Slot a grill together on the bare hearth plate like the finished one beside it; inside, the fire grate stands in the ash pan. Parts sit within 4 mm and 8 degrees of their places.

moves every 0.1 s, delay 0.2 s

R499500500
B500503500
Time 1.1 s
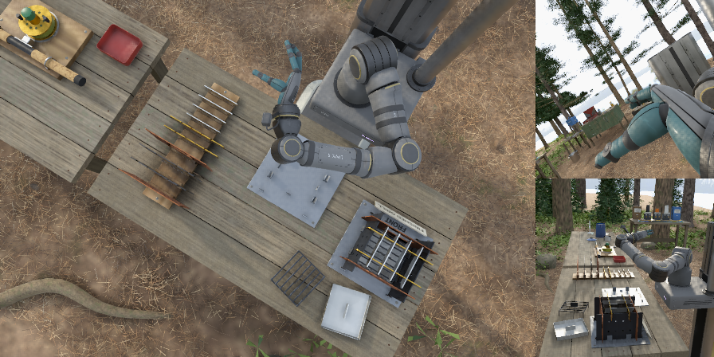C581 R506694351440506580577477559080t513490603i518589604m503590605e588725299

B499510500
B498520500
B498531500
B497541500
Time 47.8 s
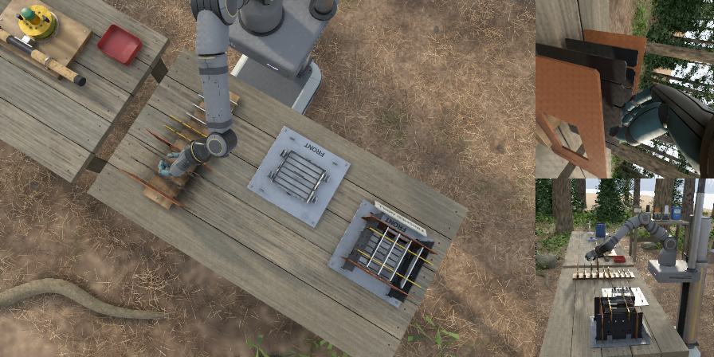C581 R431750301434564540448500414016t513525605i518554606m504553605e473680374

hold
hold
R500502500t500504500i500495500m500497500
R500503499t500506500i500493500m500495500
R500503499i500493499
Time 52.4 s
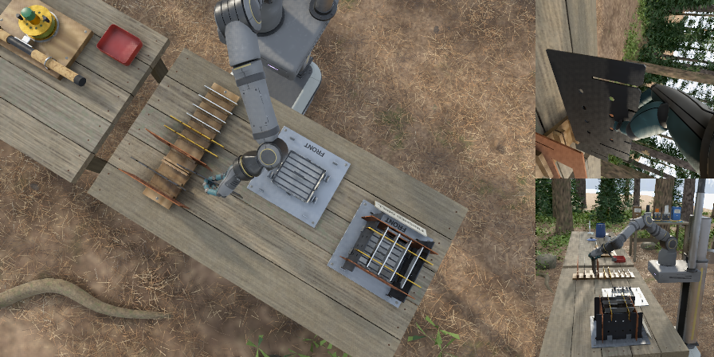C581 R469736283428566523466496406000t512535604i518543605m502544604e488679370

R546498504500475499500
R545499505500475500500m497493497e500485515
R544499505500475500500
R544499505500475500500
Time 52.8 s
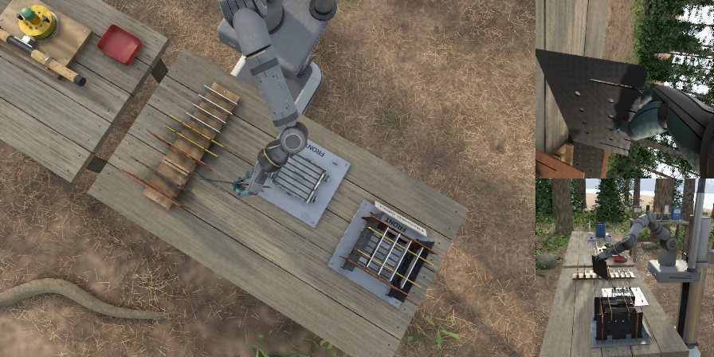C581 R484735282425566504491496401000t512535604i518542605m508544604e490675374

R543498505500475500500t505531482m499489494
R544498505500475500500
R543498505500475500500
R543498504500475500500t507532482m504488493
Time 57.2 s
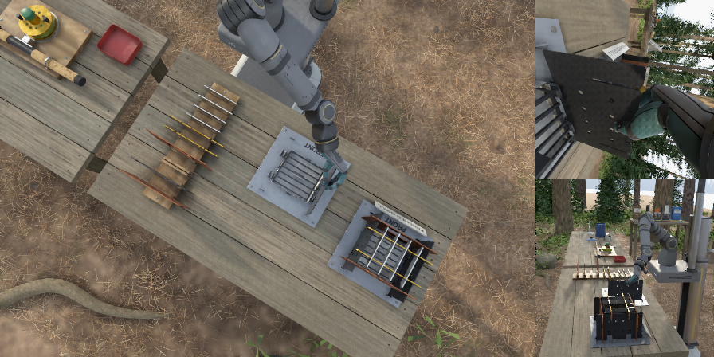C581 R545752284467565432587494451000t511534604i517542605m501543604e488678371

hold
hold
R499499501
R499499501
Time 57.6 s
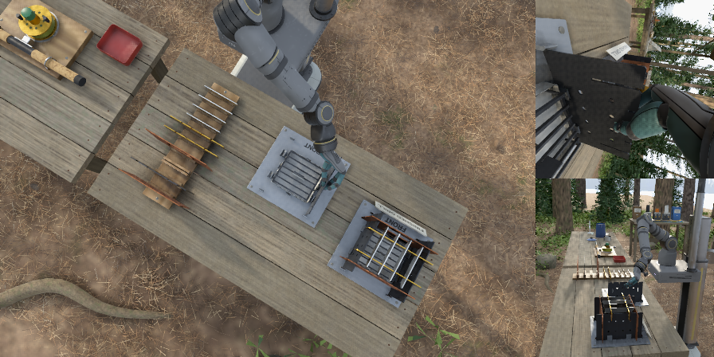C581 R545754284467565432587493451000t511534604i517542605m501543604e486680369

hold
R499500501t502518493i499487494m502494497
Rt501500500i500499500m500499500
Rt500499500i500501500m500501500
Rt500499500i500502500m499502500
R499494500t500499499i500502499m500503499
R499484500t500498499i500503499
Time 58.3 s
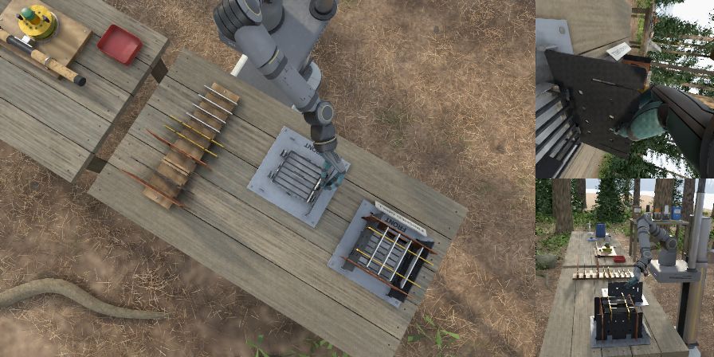C581 R545754284467565431587493451000t511531605i518544606m501544605e486681369

R498472500t501493499i500510499m500508500
R497463501500501500500t501493500i500509500m501507501
R486464501500506500500t501495501i500506501
R468473502501513500500m502502501e501478522
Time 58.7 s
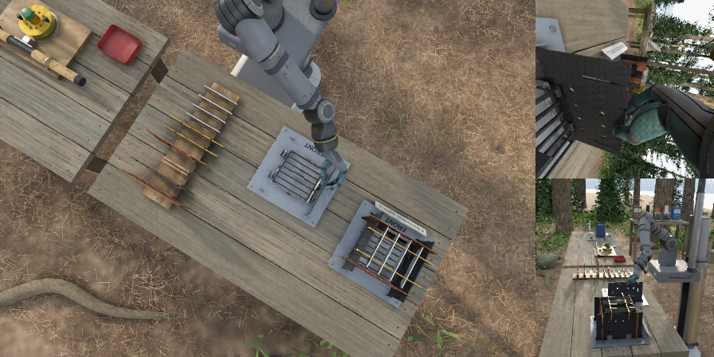C581 R545749284467565432587493451009t511528604i518550605m501550604e487678371

R450484502501519500500e496483520
R439491502501523501500t501501500e494486518
R436494502501525501500e495488515
R435496502501526501500
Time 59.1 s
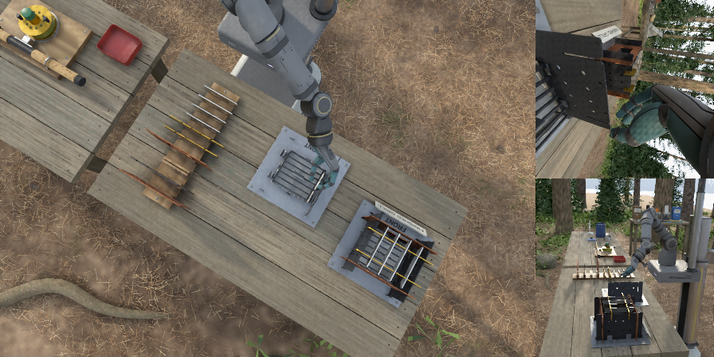C581 R532741285455566439577494437016t512525605i518553606m503553605e487669380

R435497502501526500500
R435497502501525500500
R435496502501525501500
R435496502501525501500
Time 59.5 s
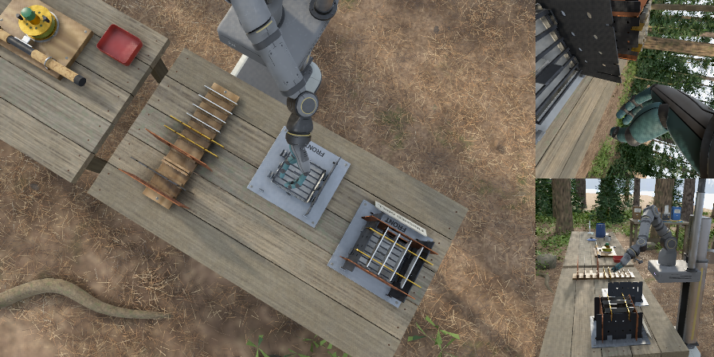C581 R513740286441566453559495419015t513525604i518553606m503553605e486667383

R434496502501526501500
R434496501501526501500e491504499
R435497502501526501500e489506496
R434497501501525501500
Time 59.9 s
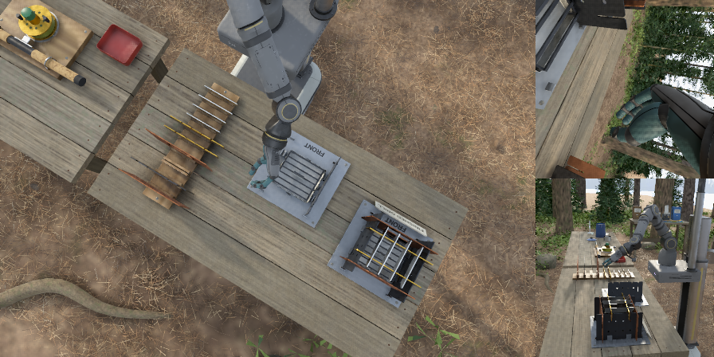C581 R491738287430566473533496406015t513525604i518553606m503553605e485666385

R434497502501525500500
R434497501501525500500
R434497501501525501500
R434497501501525501500
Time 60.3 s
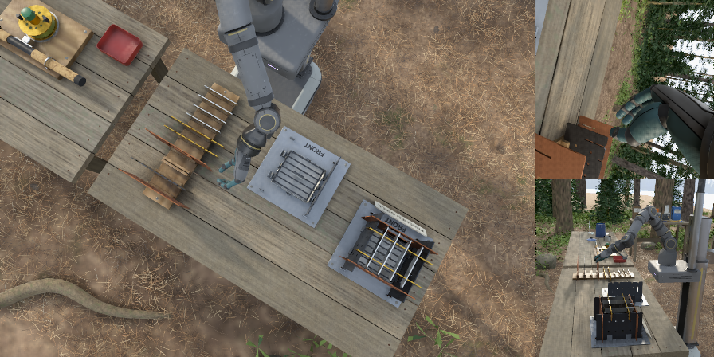C581 R469738289425566495505497400015t513525604i518553606m503553605e481668384

R434497502502525501500
R433497502501525501500
R434499502501525501500
R436503501501524501500
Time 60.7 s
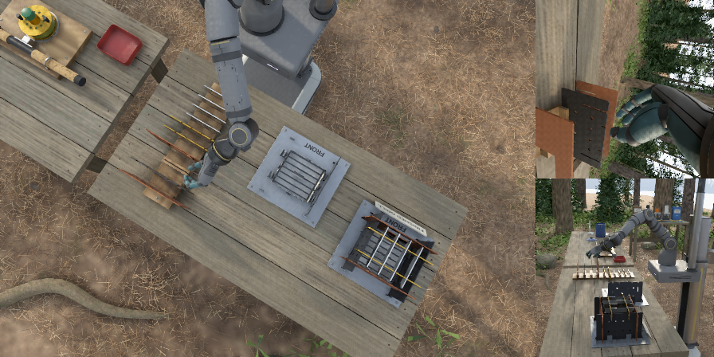C581 R445737290427565520472499404015t513525604i518553606m503553605e476674378

R448512502501520501500
R465522501501513501500
R482529501
R492532500500502500500
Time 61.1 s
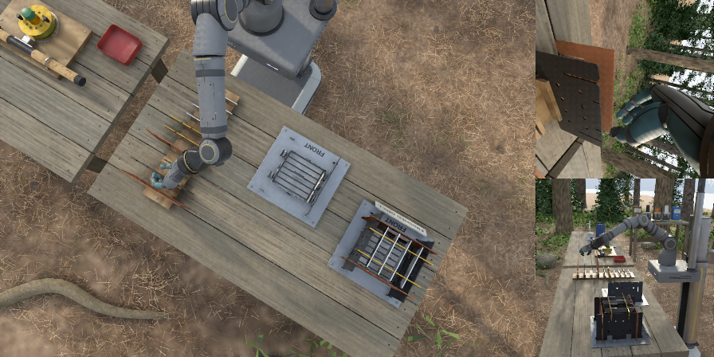C581 R428739291433565537452500413015t513525604i518553606m503553605e473682373

R498529500
R500523500
R500514501
R500507501
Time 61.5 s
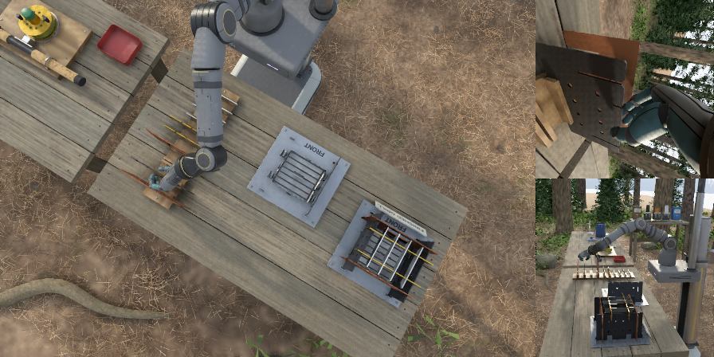C581 R425749291434564540448500414015t513525604i518553606m503553605e472688369

hold
hold
hold
hold
hold
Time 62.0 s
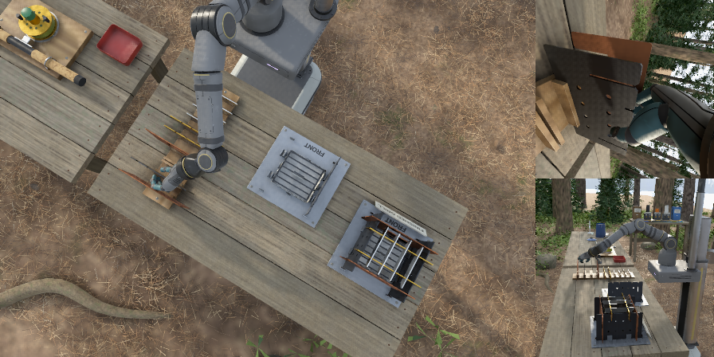C581 R425751291434564539449500414015t513525604i518553606m503553605e472690369

R500502499t500505500i500494500m500495500
R501503498499500500500
Rt500505500i500494500m500495500
R500501499t500505500i500493500m500494500
Rt500504500i500494500m500495500
Rt500505500i500495499m500494500
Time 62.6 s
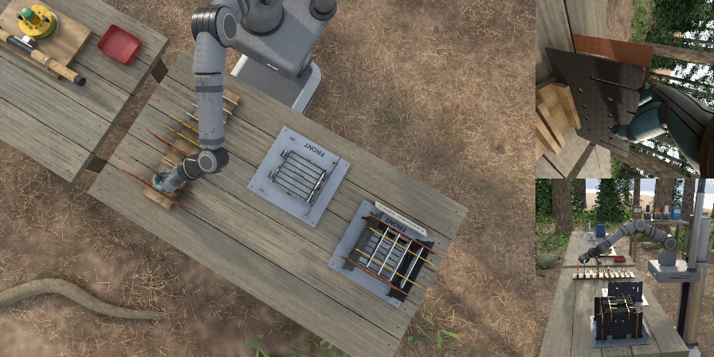C581 R425752290434565539449500414005t513530605i518548606m503548605e472690368

Rt500503500m500498500
Rt501514495i499490496m501496498
Rt503526487i498482492m501492495
Rt505534479i497476487m501489493
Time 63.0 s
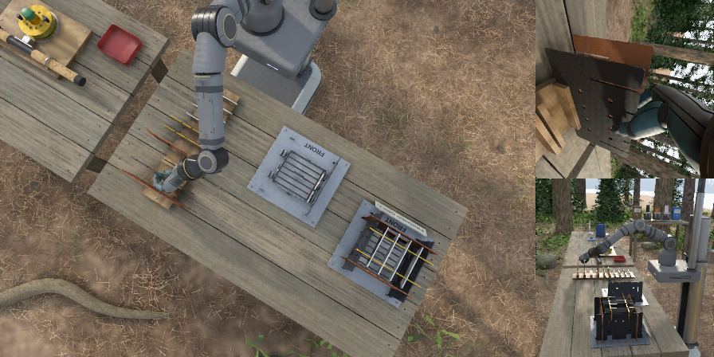C581 R425752290434565539449500414000t513532605i518544606m503544606e472690368

Rt505532480m501489493
Rt505533480i497475486m501488493
hold
R500498500
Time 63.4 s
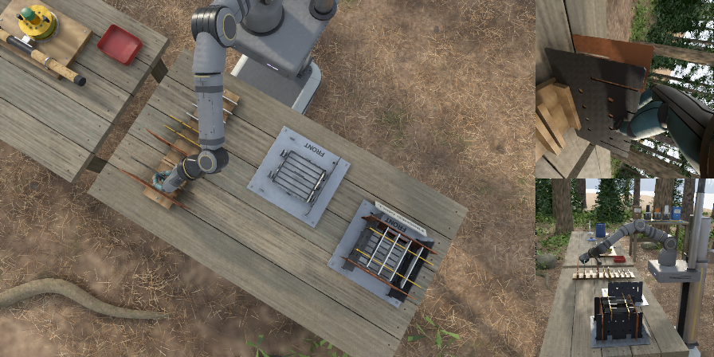C581 R425752290434565539449500414000t513534604i518543606m502543605e472690368

R500493500
R500486500
R500479501
R500475501
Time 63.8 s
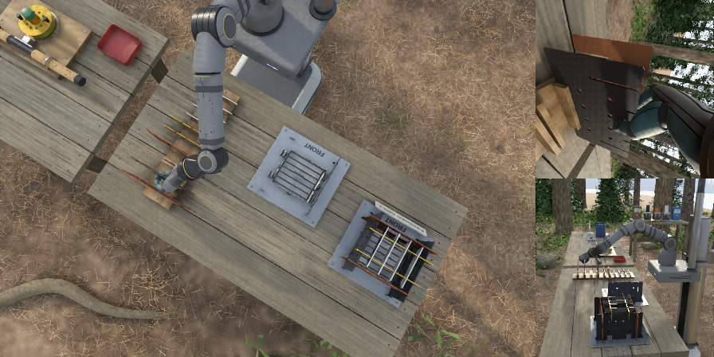C581 R425752290434565539449500414000t513534604i518542606m505543605e472690368

R500479501
R500485501
R500491501
hold
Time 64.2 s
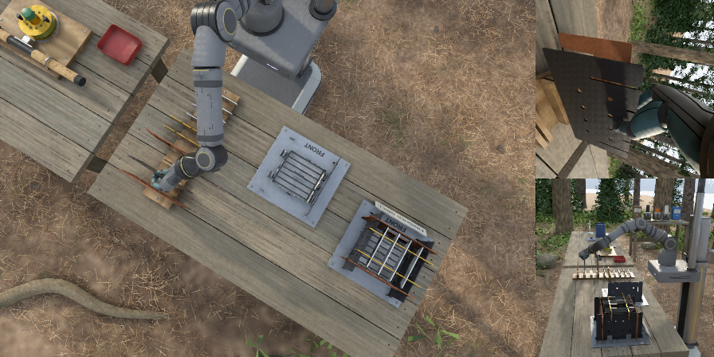C581 R425745290434565539449500414000t513534604i518542606m505543605e472687370

hold
hold
hold
hold
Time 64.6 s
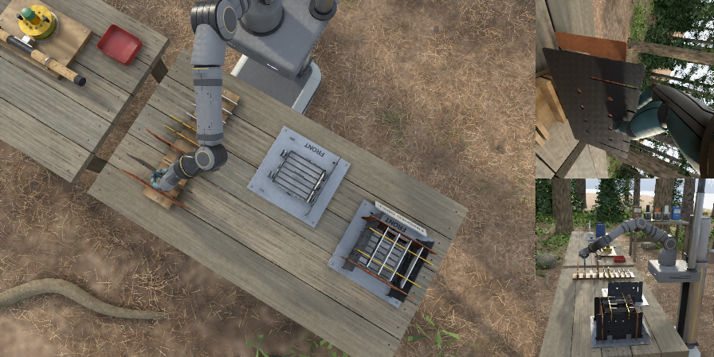C581 R425744290434565539449500414000t513534604i518542606m506543605e472687370

hold
R500499501
hold
hold
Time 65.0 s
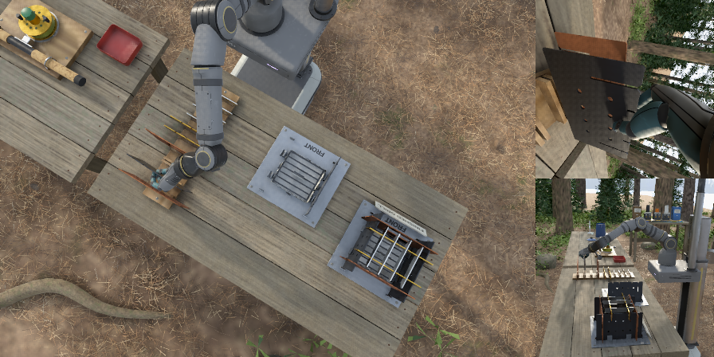C581 R425744290434565539449500414000t513534604i518542606m506543605e472687370

hold
R509496495
R520493489499499501500
R536490481
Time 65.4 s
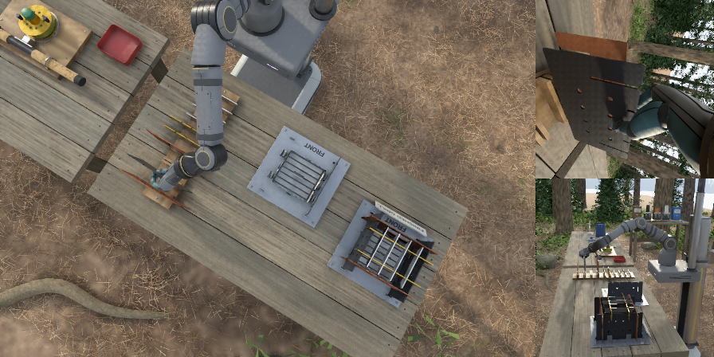C581 R426744290434565539449499414000t513534604i518542606m506543605e472687370

R547487475498498501500
R556485471498497501500
R560484471497495501500
R561485478498490501500
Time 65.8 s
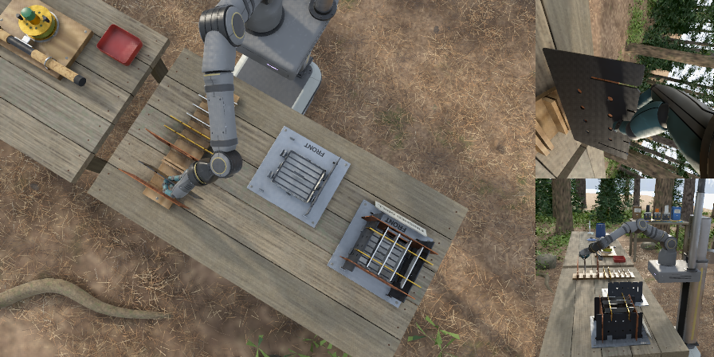C581 R437741284433565537450498413000t513534604i518542606m506543605e477689367

R560487487498485501500
R554489498498480501500
R547492506499477500500t505533480i497477487m499487493
R539495513500476500500e494464526
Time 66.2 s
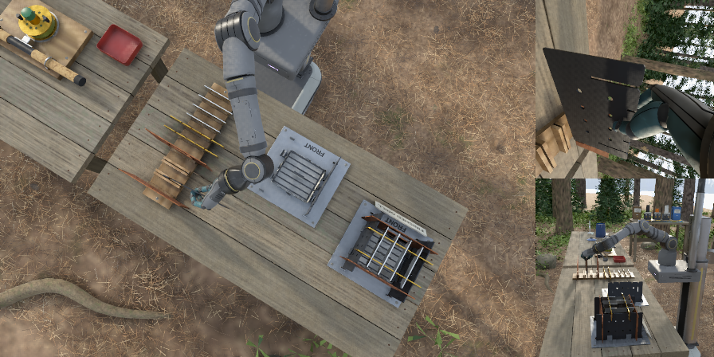C581 R457737276429565527461495408000t513534604i518542606m506543605e486690364

R534497518500476500500
R531498520500476500500m501489493
R529498521500476499500
R528499521500476499500m502490494
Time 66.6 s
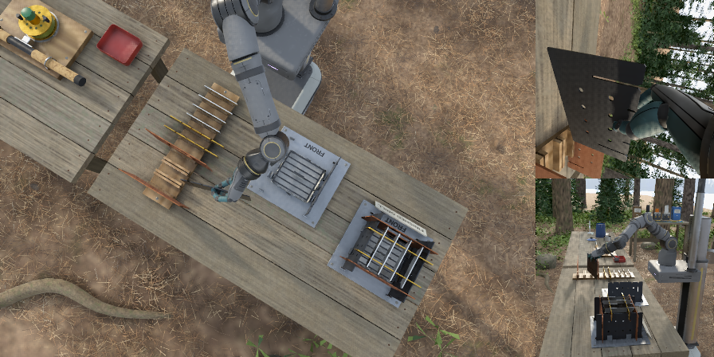C581 R470735279423564506487494401000t514534604i518542606m503543605e485678371

R527499521500476499500m503492495
R527499521500476500500
R527498521501476500500
R527498521501476500500m501489494
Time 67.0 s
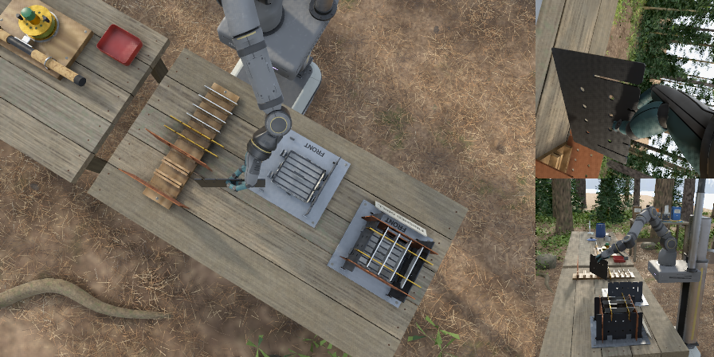C581 R480735285425564484515494401000t514534604i518543606m502543605e484669381

R527499520501476500500
R526499520500476500500
R526499520500476500500
R526499520500476500500
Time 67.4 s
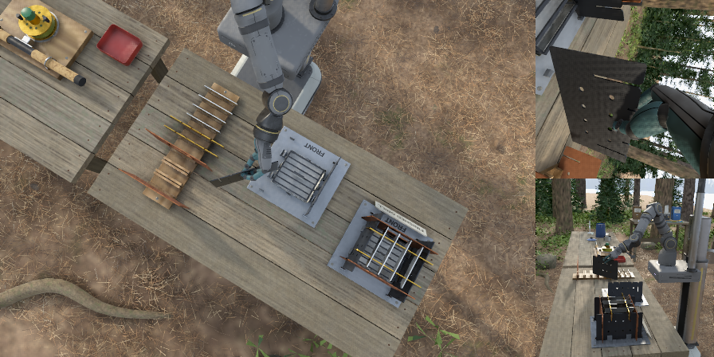C581 R489735291432564465542494409000t514534604i518543606m503543605e486662391

R526499521501476499500
R525500520501476499500
R525500520501476500500e490496517
R525502520500476500500e481500512
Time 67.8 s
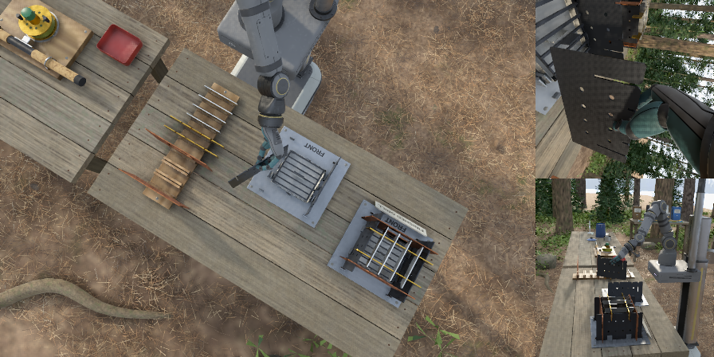C581 R499735297444564447565494424000t514534604i518543606m502543605e488658399

R524504519500477500500e472504508
R520511515500481500500e468509499
R514517511499486500500e469513491
R508519505499491499500e476513487
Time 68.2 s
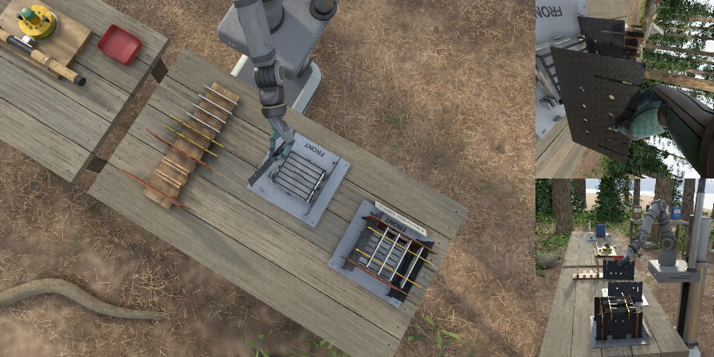C581 R509737303462565434584495446000t514534604i518543606m502543605e481658404

R504516503e485510487
R501510501e493506491
Re498502496
Rt503533480
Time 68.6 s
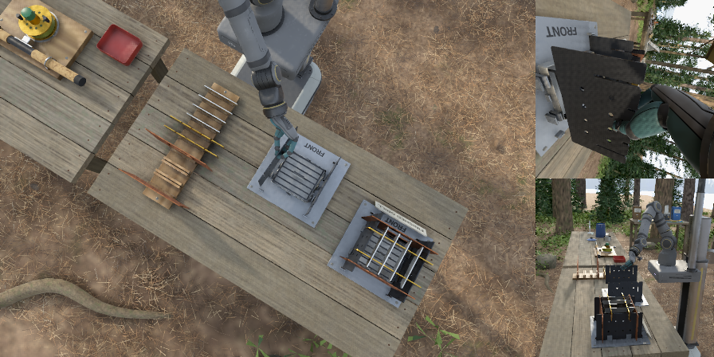C581 R511743305467565431588494453000t514534604i518543606m502543605e474661400

hold
hold
hold
hold
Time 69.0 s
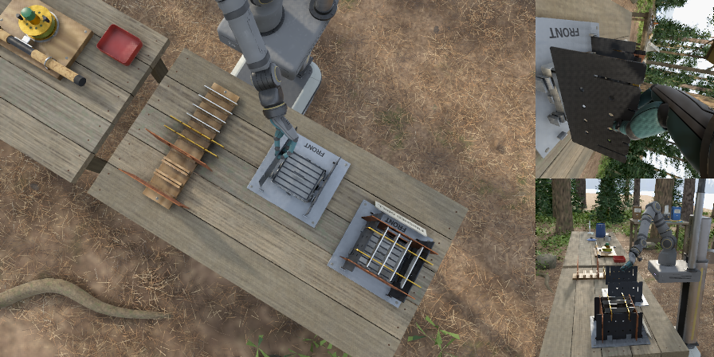C581 R511744305467565431588494453000t513534604i518543606m502543605e474661400

R499498500
hold
hold
R498503500500498501500
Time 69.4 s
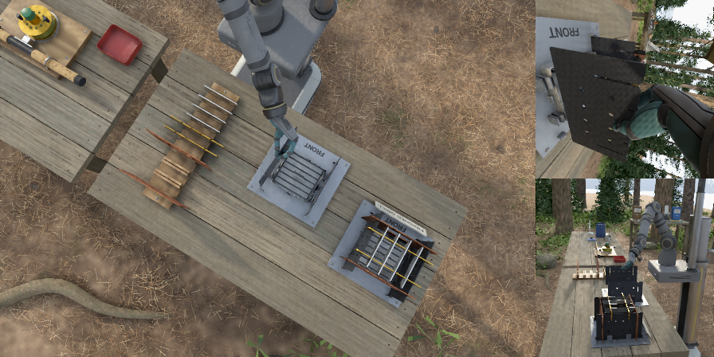C581 R511744305467565431588494453000t513534604i518543606m502543605e474661400

R498507501500496501500
R498509501500495500500
R498508501499495500500
R498506501
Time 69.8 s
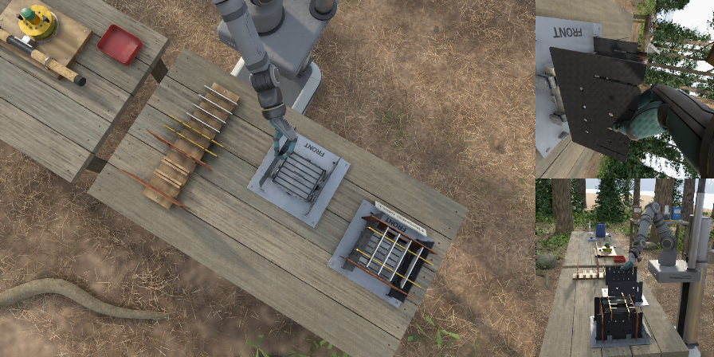C581 R511745305469564430589495455000t513534604i518543606m502543605e473662399

R499506501
R499505501
R500506501
hold
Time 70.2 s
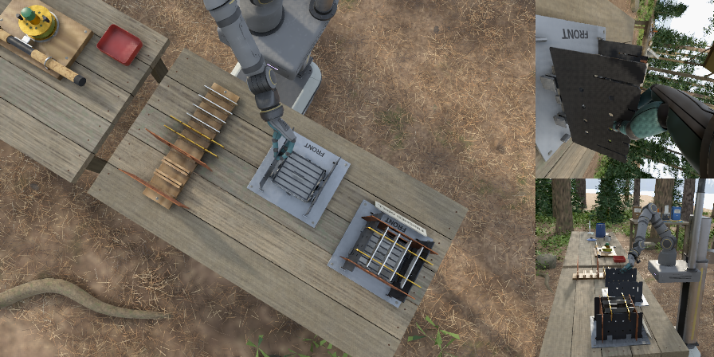C581 R510748305471564429591495458000t513534604i518543606m502543605e469665398

hold
hold
hold
R500504500501500500500
R501509500502500501500
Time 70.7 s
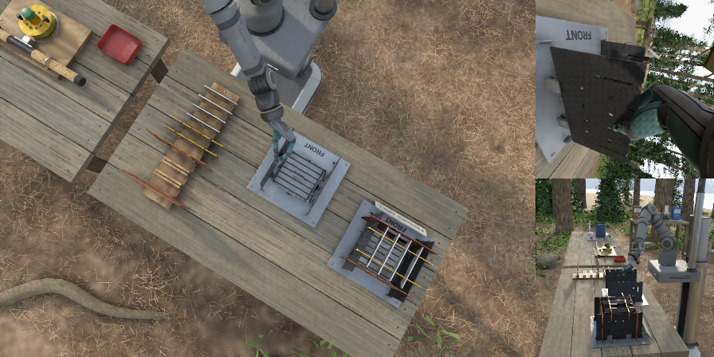C581 R510749305471564429591495458000t513534604i518543606m502543605e468666396

R501511500
R501510501t503533481m502489493
R500507501
R500505501e495506496
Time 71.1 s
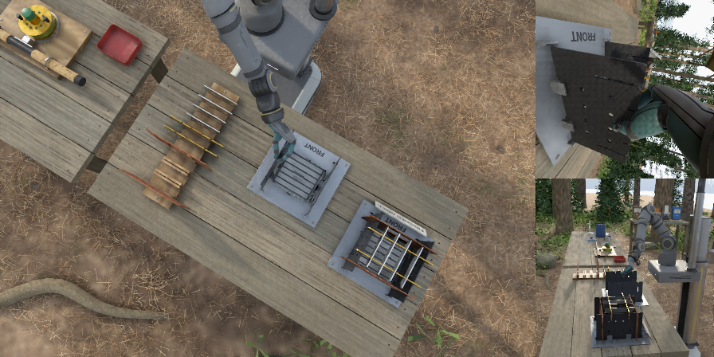C581 R511752304471565430591496458000t513534604i518543606m502543605e468667395

Re496505497
R499501501
hold
hold
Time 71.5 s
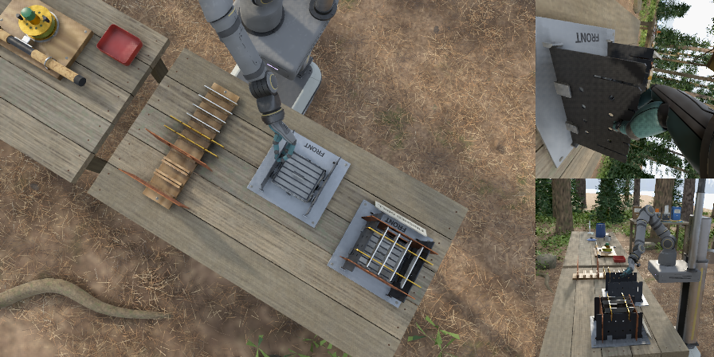C581 R511754305471565430591496458000t513534604i518543606m504543605e467668393

hold
R500502500t502526487i498481491m500491495
Rt500509497i499494498m500497499
Rt500499500i500501500m500501500
R499499500t501499500m501501500
R498490499t501499499i501503500m500502499
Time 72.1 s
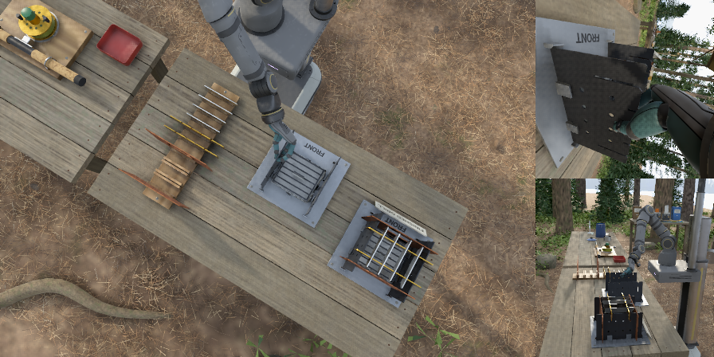C581 R511754305471565430591496458000t512534604i517543606m503543605e467668393

R498479499t501499500i500503500m500503500
R499467499t500496499i500509500m500506500
R500460500t499493499i500513499m500508500
R500458501
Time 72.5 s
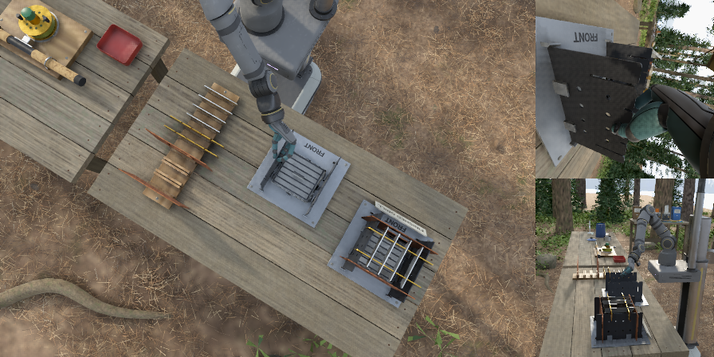C581 R511752305471565430591496458001t513530605i518544606m504545605e468667395

R500461501t500497500i500506499
R499473501i500501500
Rt500501501
Ri500498500
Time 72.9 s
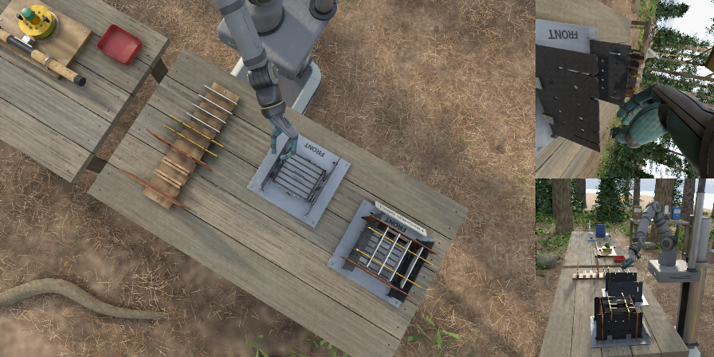C581 R511737305470565430591496458017t513524604i518555605m504553605e474660405

Ri500499500
hold
hold
B500504500
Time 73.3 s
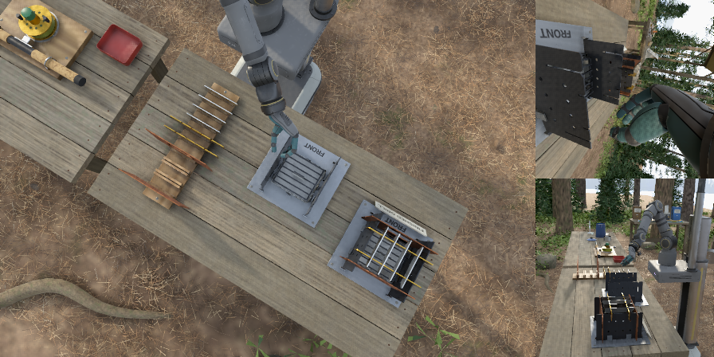C581 R511735305471565430591496458016t513525605i518554605m504553605e474660406

B500515500
B500530500
B500544500
B500554500
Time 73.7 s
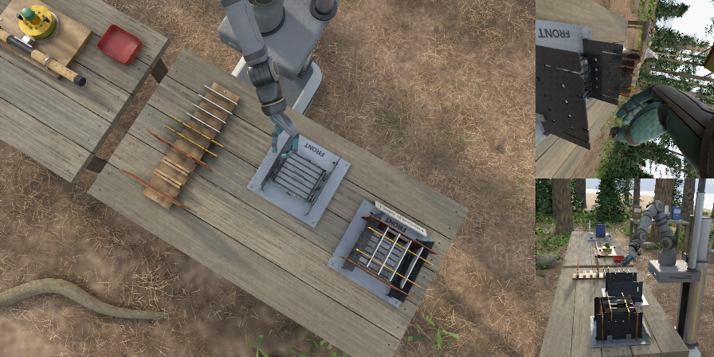C581 R512735304471565430591496458015t513525605i518554605m504553605e476660405

B500559501
B500558501
B500552500
B500542500
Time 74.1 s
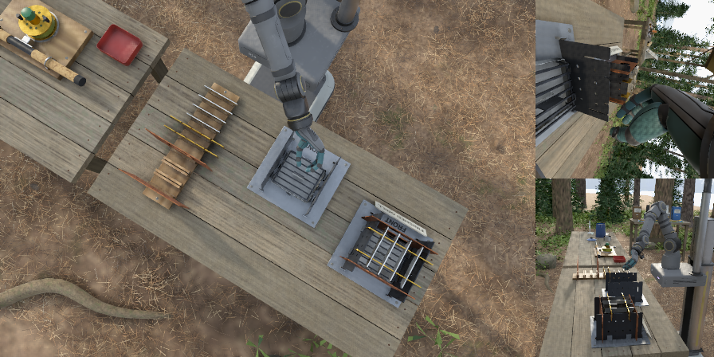C581 R531735293471565430591496458015t513525605i518554605m504553605e493660394

B500528500
B500513500
hold
hold
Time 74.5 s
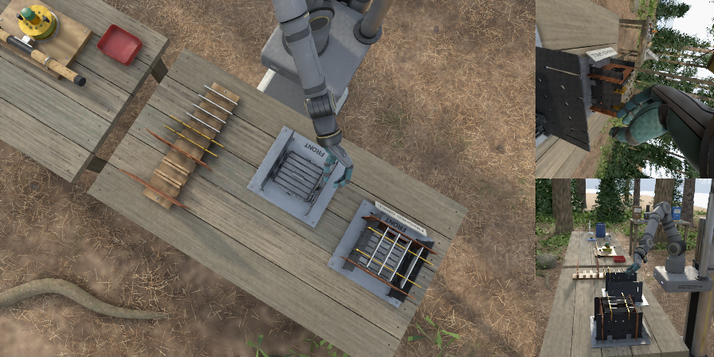C581 R547736284470565430591497459015t513525605i518554605m504553605e509660385

hold
hold
hold
hold
